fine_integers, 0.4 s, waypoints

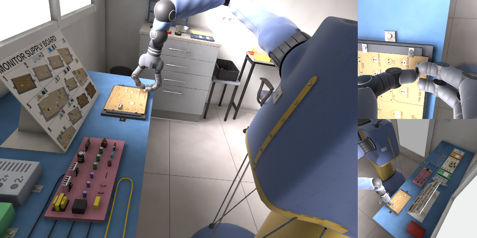R 619 -410 40, 14 1 -99, -98 -14 -14, 1, tips 0 -12 159, 15 11 161, -15 11 161. Camera 427 577 531, 0 -84 -53, -98 -11 17
61871,-40984,4038,-22936,19904,-1484,74,0,-1230,15891,1517,1095,16056,-1517,1092,16059

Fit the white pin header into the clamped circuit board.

61934,-40980,3773,-22920,19836,-1568,0,0,-28,15084,1517,158,15503,-1517,5,15459
